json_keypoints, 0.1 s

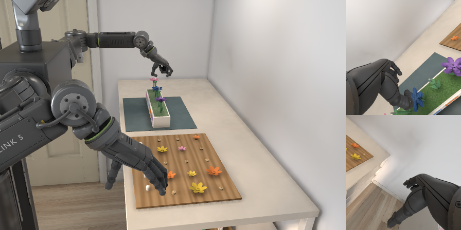R 360 -439 286, 0 0 -100, 100 0 0, 81, tips 13 -10 103, 18 89 104, 3 90 105, -11 90 102, -24 88 86. L 460 503 192, -1 1 -100, -100 -4 0, 26, tips 13 -13 91, 13 -66 91, 5 -36 62, -8 -33 55, -18 -33 50. Base. Camera 376 -924 661, 9 90 -42, 100 -8 4
{"right": {"points": [360.3, -439.3, 406.5, 309.7, -439.3, 286.6, 410.3, -439.3, 286.4], "thumb": [12.5, -10.3, 103.3], "index": [17.8, 89.0, 104.3], "middle": [3.3, 89.6, 105.3], "ring": [-10.6, 89.9, 102.2], "little": [-23.7, 87.8, 85.8]}, "left": {"points": [461.0, 501.4, 311.7, 437.5, 501.7, 191.8, 483.3, 503.6, 191.6], "thumb": [13.1, -12.7, 90.8], "index": [13.3, -66.0, 91.1], "middle": [5.2, -36.4, 62.3], "ring": [-8.0, -33.3, 55.3], "little": [-18.2, -33.2, 49.6]}, "base": [0.0, 0.0, 0.000]}

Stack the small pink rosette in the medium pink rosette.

{"right": {"points": [360.2, -439.3, 406.5, 309.8, -439.2, 286.6, 410.4, -439.1, 286.4]}, "left": {"points": [474.8, 428.1, 307.0, 451.8, 428.0, 187.1, 497.6, 427.9, 187.0], "thumb": [13.1, -13.2, 90.9], "index": [13.1, -66.1, 91.1], "middle": [5.2, -36.4, 62.4], "ring": [-8.0, -33.3, 55.4], "little": [-18.1, -33.2, 49.7]}}
